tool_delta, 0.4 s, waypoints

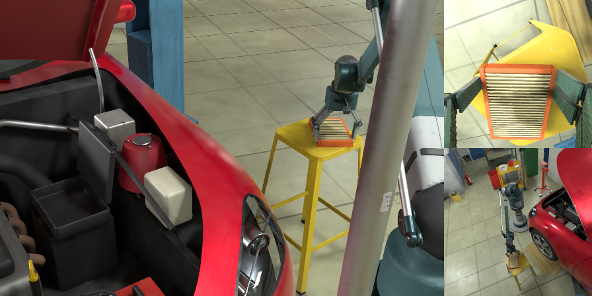R 466 994 1808, 0 100 9, -100 0 -4, 139. Camera 1679, 1 51 86, 100 -2 0

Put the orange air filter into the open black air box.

R498502472500500500460
